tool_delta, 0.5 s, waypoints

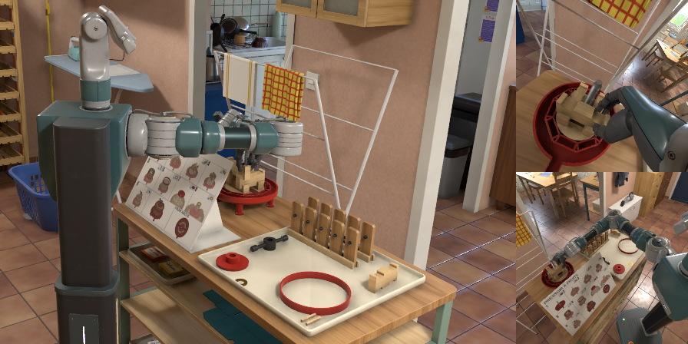R -5 747 2070, -13 97 19, 79 -1 61, 20, tips 15 29 124, 24 65 125, 7 65 125, -10 43 56, -22 41 51. Base. Camera 903, 2 35 94, 100 -5 0

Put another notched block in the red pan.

R499501458500500500516t500490500i500510500m500510500r500498503l500500502 B500500500
